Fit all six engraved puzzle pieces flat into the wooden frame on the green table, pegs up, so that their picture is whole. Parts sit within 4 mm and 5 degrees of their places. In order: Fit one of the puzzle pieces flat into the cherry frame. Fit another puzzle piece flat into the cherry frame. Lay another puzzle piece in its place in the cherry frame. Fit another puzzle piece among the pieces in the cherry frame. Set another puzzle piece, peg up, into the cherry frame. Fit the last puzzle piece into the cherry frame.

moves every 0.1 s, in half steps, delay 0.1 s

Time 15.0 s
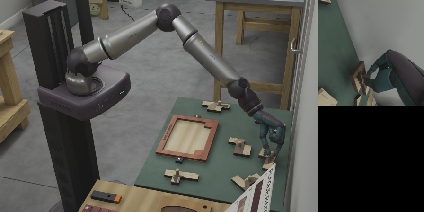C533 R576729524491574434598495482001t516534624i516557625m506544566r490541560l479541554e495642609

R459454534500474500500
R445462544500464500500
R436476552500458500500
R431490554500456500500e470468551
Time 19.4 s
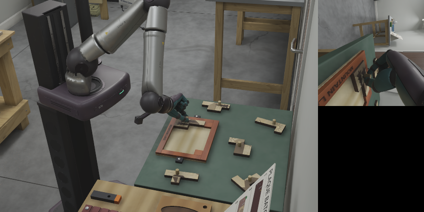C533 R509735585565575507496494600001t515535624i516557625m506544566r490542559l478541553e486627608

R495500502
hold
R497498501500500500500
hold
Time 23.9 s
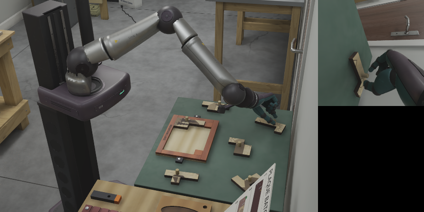C533 R590735576563574479537495593013t515527624i515567626m507543574r490540566l479539559e497647611

hold
hold
hold
R496498501t500505500i500494500
hold
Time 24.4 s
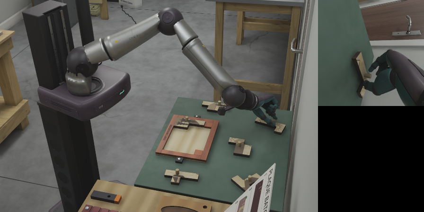C533 R590736576563574478537495593012t515527624i515566626m507543574r490540566l479539559e497648611

Rt500505500i500494500
Rt500504500i501494500
Rt500504500i501494500
Rt500504500i501494500
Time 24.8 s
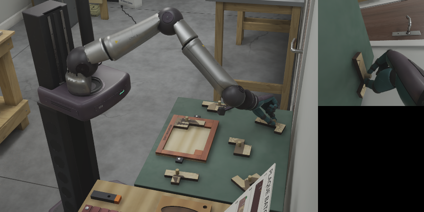C533 R589736576563574479537495593002t515533625i516558626m507543574r490540566l479539559e497648611

Rt500501500i500498499
R498498499t501504499i501494498m500500499r500501499l500500499
Rt501506498i501493497m500500497r500500497l500500497
R498492499t500507498i501493498
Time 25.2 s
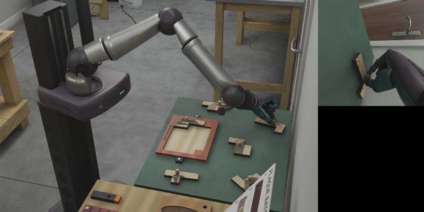C533 R590736576563574479537495593001t515534625i516557626m507543573r490540565l478539558e497648611

R498484499m500500497r500500497
R497474501m500500497r500500497l501501498
R497470501m500500497l501501498
R496470499
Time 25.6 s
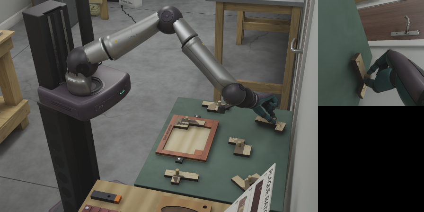C533 R590733576563574479537495593001t515534624i516556626m507543569r490540561l479540555e496646612

R496474499m500500497r500501499l500500498
R496482499
R498488499
Rt501507498m500501499r499501499
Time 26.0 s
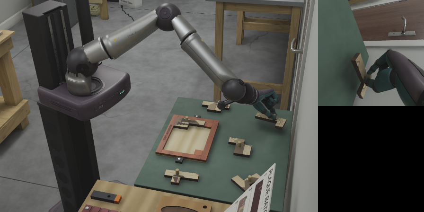C533 R589730576563574479537495593001t515534624i516556626m507543566r490541560l479540553e495644612

hold
hold
R490488499500504500500
R480476495500510500500
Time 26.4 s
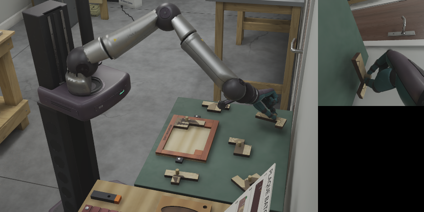C533 R589730576563574478538495593001t515534624i516556626m507544566r490541559l479540553e495644612

R465464492500520500500
R450458487501528498500
R434468482501536498500e462446544
R425480478500542500500e460452548
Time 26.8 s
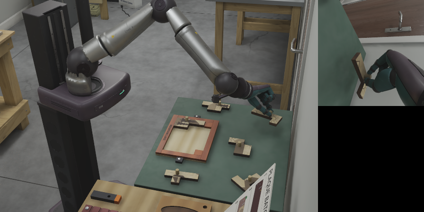C533 R582723573560574469551494586001t515534624i516556626m507544566r490541559l479540553e490635617

R419492477500546500500
R417498476500548500500
R416498473500548500500
R417498476500548500500
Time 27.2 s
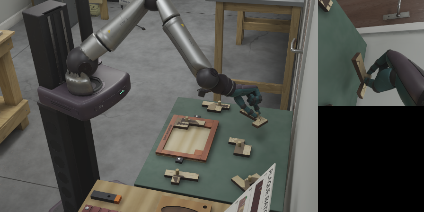C533 R566723568547574453575494566001t515534624i516556626m507544566r490541559l479540553e483628625

R417498476500548500500e464480549
R418500474500548500500e465488553
R418498474500548500500e467494554
R420498475500548500500e469498555
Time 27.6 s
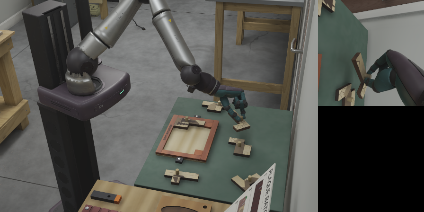C533 R553723564534574443589494545001t515534624i516556626m507544566r490541559l479540553e477625633

R420498475500548500500e470504555
R420498475500546500500e472510556
R421500473500546500500
R421500473500548500500
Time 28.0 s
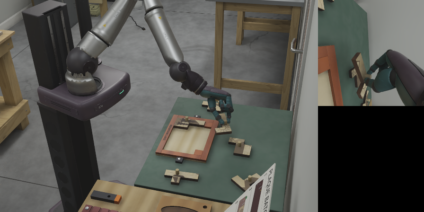C533 R539723559517575436598493518001t515534624i516556626m507544566r490541559l479540553e472626643

R421508473500548500500
R424518474499544502500
R436530476497536501500
R451536481498530499500
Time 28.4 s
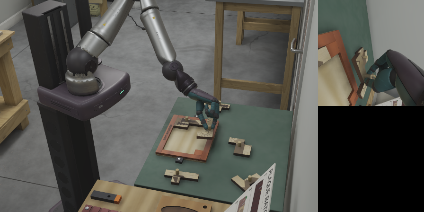C533 R525726555499575433599494492001t515534624i516556626m507544566r490541559l479540553e470631651

R468534489498520499500
R481526494
hold
hold
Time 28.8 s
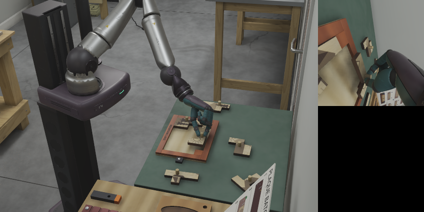C533 R521731553493574433598494483001t515534624i516556626m507544566r490541559l479540553e472638655

R498500499
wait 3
R498500499502498501500
R498502499502496501500
R498506499
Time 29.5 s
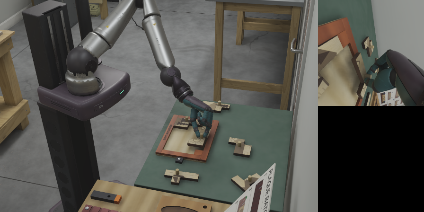C533 R521731553494574433598494484001t515534624i516556626m507544566r490541559l479540553e473638654

R498510499
R498512499
R498512499
R498512499
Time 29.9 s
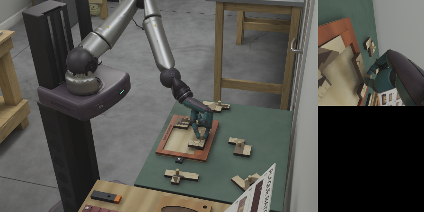C533 R521733553494575434599494485001t515534624i516556626m507544566r490541559l479540553e474639654

R498512499
R499508497
R499504496
hold
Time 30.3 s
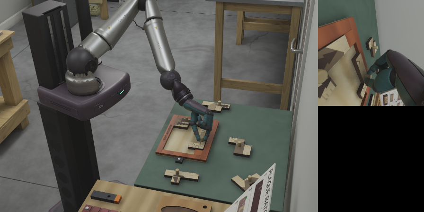C533 R522735553494575434599494485001t515534624i516556626m507544566r490541559l479540553e475641654

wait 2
Rt501505499i501495499
Rt500502500i500498500
Rt500499500i500501500
Rt500497500i500503500
Rt500495499i499505499
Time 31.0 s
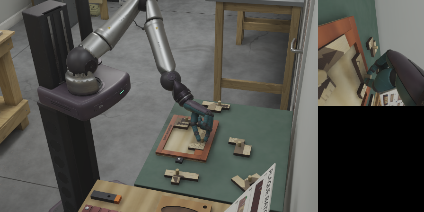C533 R522735553494575434599494485004t515532625i516558626m507544566r490541559l479540553e475641654

Rt500491500i499511499m500500502r500500502l500500502
Rt500495500i499508500m500501504l500500503
Rt500498500i500505500m500499506l500500503
R496498499r500500502l500500503
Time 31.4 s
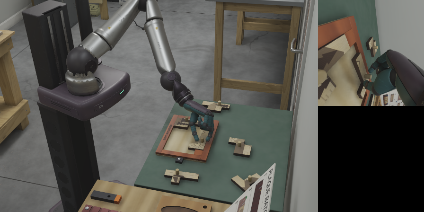C533 R522735553494575434599494485015t515526624i515567626m507545570r490541561l478540556e475641654

R492490491500504500500m499499504r500500502
R488480481500506500500r500500502
R476464460501512498500m500500502r500500502l501500501
R464454443503518499500m500500501r500500502
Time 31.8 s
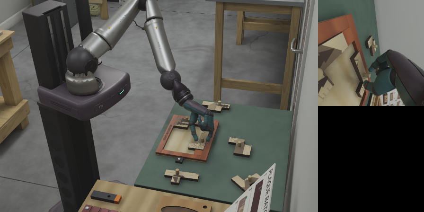C533 R521733551493575434598494483014t515526624i515567625m506543573r490541563l478540558e475638652

R453458422503526499500
R443468407504530499500r500499501l500499501
R438482396504532499500r500499501
R439492394504534499500
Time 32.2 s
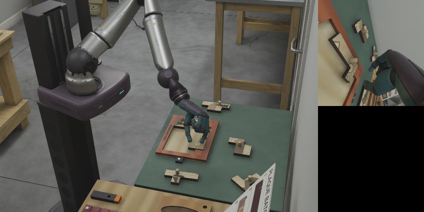C533 R511726535482576438594494466014t515526624i515567625m506543574r490541565l478539559e478631640

R440500399503534499500
R443506407503530499500
R453514422502524501500
R463520441502518501500
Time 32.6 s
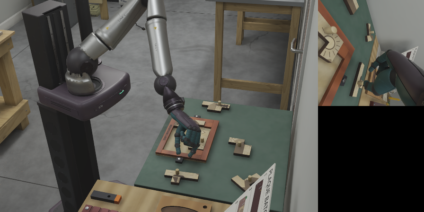C533 R501727519471578444586495449014t515526624i515567625m506543574r490540566l478539559e484630627

R476522464500512500500
R487516483
R494508494
hold
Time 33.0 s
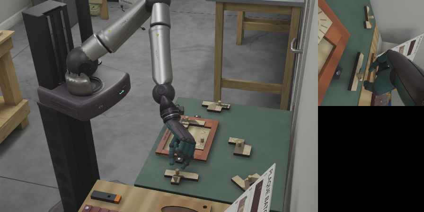C533 R498731514468578446583495444014t515526624i515567625m506543574r490540566l478539559e487634623

R496500499
hold
hold
R498508499
R498516499
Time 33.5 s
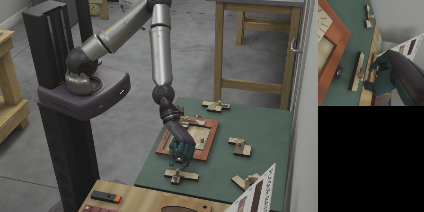C533 R498731514468577445583495444014t515526624i515567625m506543574r490540566l478539559e488634623

R498524499
R498524499
R498522499
R498514499e509520503
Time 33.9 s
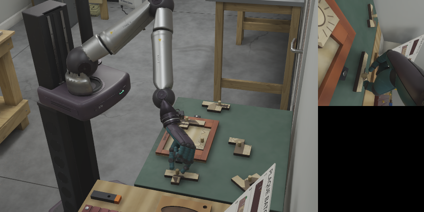C533 R498736514468577445583495444014t515526624i515567625m506543574r490540566l478539559e490638623

R498508499e507516504
hold
hold
hold
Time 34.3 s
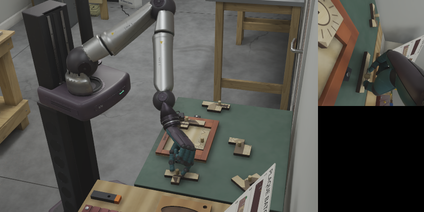C533 R498736514468577445583495444014t515526624i515567625m506543574r490540566l478539559e491640624

Rt500505500i500495500
hold
Ri500495500
Rt500504500i500495500
Rt500504500i500495500
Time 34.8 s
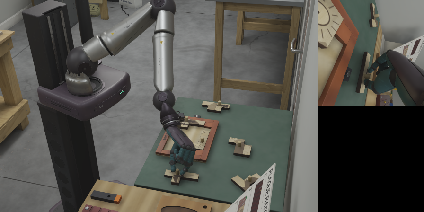C533 R498736514468577445583495444006t515531624i516562626m506543574r490540566l478539559e491640624

Ri500494500
Rt500504500i501494500
Rt500501499i500497499
Rt501506498i501494497m500500498r500500499l501500499
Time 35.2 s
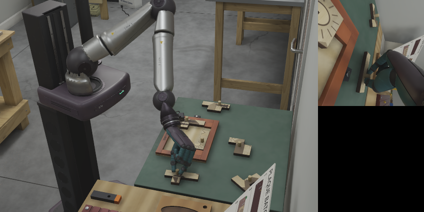C533 R498736514468577445583495444002t515534625i516558626m506543574r490540566l478539559e491640624

Rm500500497r500500497l501500497
Rt501507498i501494498m500500497
R496492499i501495499m500500497r500500497
R496486499m500500497r500500497l500501498
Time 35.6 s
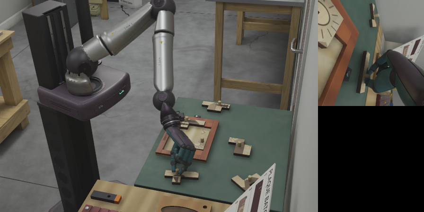C533 R498736514468577445583495444001t515534624i516557625m506544571r490540563l479539557e491640624

R496476499m500500497
R497472501
R497470501m500500497r500501498l500501498
R497474501
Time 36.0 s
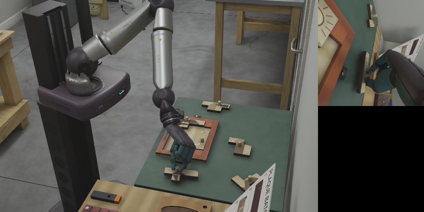C533 R498733514468577445583495444001t515534624i516557626m506544568r490540560l479540555e489636624

R498482499
hold
hold
hold
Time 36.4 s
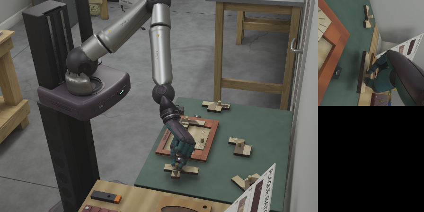C533 R498730514468577445583495444001t515534624i516557626m506544566r490541559l478541553e487633624

R497488503500498500500
R495478509500492500500
R493466521501482498500
R492464531501474498500
